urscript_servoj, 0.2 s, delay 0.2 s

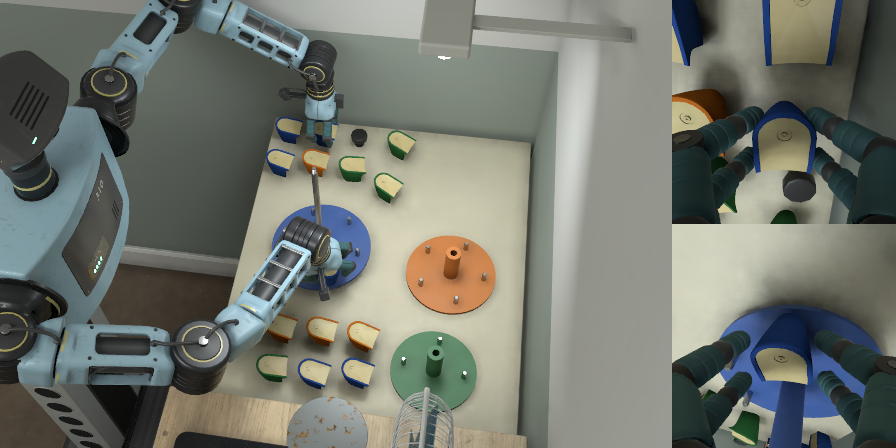R joints 73 -6 -97 65 -102 60 54, 458 165 65, 7 31 -95, -94 -29 -17, 47, tips 19 -32 130, 19 30 130, -19 35 131, -19 -35 131. L joints 73 87 -100 90 -92 64 94, 388 519 52, 0 0 -100, 0 100 0, 29, tips 19 23 130, 19 -22 130, -19 -27 131, -19 27 131. Torso joints 758. Base. Camera 671 -664 1537, -12 53 -84, 99 16 -4
servoj([1.2709, -0.1022, -1.6914, 1.1288, -1.7847, 1.0437, 0.9428]) # right
rq_move(149) # right
set_thumb([0.019, -0.032, 0.130]) # right
set_index([0.019, 0.030, 0.130]) # right
set_middle([-0.019, 0.035, 0.131]) # right
set_ring([-0.019, -0.035, 0.131]) # right
servoj([1.2810, 1.5112, -1.7371, 1.5794, -1.6008, 1.1145, 1.6444]) # left
rq_move(189) # left
set_thumb([0.019, 0.023, 0.130]) # left
set_index([0.019, -0.022, 0.130]) # left
set_middle([-0.019, -0.027, 0.131]) # left
set_ring([-0.019, 0.027, 0.131]) # left
set_torso([0.758])
set_base([0.000, 0.000, 0.0000])

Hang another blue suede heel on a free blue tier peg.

servoj([1.4068, 0.0123, -1.7062, 1.2907, -1.7169, 1.2507, 0.6306]) # right
rq_move(117) # right
set_thumb([0.019, -0.038, 0.131]) # right
set_index([0.019, 0.039, 0.131]) # right
set_middle([-0.019, 0.038, 0.131]) # right
set_ring([-0.019, -0.038, 0.131]) # right
servoj([1.3508, 1.5362, -1.6321, 1.8868, -1.6726, 1.3049, 1.4400]) # left
rq_move(239) # left
set_thumb([0.019, -0.001, 0.120]) # left
set_index([0.019, 0.014, 0.111]) # left
set_middle([-0.019, 0.016, 0.108]) # left
set_ring([-0.019, -0.016, 0.107]) # left
set_base([0.000, 0.000, 0.0001])
